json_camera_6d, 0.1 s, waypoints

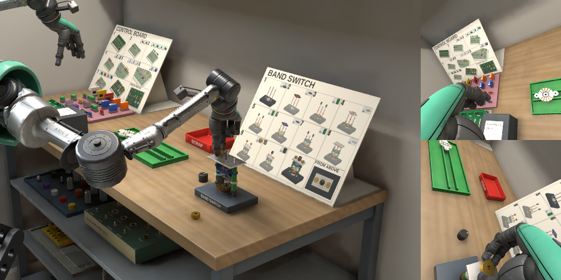R 21 23 1541, -1 94 33, 8 -33 94, 16, tips 18 32 124, 24 62 125, 6 64 125, -9 40 61, -21 39 54. L -425 -248 1824, -1 94 34, -39 31 -87, 96, tips 15 12 123, 21 -106 124, 4 -106 125, -13 -107 122, -28 -104 102. Base. Camera 1525, 1 -94 -34
{"right": {"position": [0.021, 0.023, 1.541], "rotation": [-0.997, -0.039, 0.072, 0.081, -0.331, 0.940], "gripper": 0.016, "thumb": [0.018, 0.032, 0.124], "index": [0.024, 0.062, 0.125], "middle": [0.006, 0.064, 0.125], "ring": [-0.009, 0.040, 0.061], "little": [-0.021, 0.039, 0.054]}, "left": {"position": [-0.425, -0.248, 1.824], "rotation": [0.922, 0.141, -0.360, -0.386, 0.313, -0.868], "gripper": 0.096, "thumb": [0.015, 0.012, 0.123], "index": [0.021, -0.106, 0.124], "middle": [0.004, -0.106, 0.125], "ring": [-0.013, -0.107, 0.122], "little": [-0.028, -0.104, 0.102]}, "base": [0.000, 0.000, 0.000]}

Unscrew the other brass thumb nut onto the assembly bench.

{"right": {"position": [0.021, 0.022, 1.542], "rotation": [-0.928, -0.139, 0.345, 0.372, -0.310, 0.875], "gripper": 0.019, "thumb": [0.017, 0.030, 0.124], "index": [0.024, 0.064, 0.125], "middle": [0.006, 0.067, 0.125], "ring": [-0.009, 0.040, 0.061], "little": [-0.021, 0.039, 0.054]}, "left": {"position": [-0.425, -0.248, 1.824], "rotation": [0.922, 0.140, -0.360, -0.386, 0.313, -0.868], "gripper": 0.096, "thumb": [0.015, 0.012, 0.123], "index": [0.021, -0.106, 0.124], "middle": [0.004, -0.106, 0.125], "ring": [-0.013, -0.107, 0.122], "little": [-0.028, -0.104, 0.102]}, "base": [0.000, 0.001, 0.000]}
